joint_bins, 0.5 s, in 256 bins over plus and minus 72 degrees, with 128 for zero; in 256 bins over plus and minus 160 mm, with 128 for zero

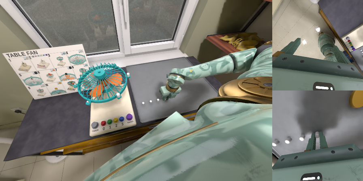R joints 67 87 -99 129 -139 72 50, 284 -378 22, 0 1 -100, -34 -94 -1, 14. L joints 31 126 -8 121 162 -106 70, 305 417 386, 0 -1 -100, 28 -96 0, 110. Torso joints 311. Base. Head -34 55. Camera 137 -40 556, 48 -32 -82, -55 -83 0

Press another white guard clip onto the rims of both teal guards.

141 122 143 139 134 159 132 1 128 128 128 128 128 128 128 255 128 128 128 128 128 128
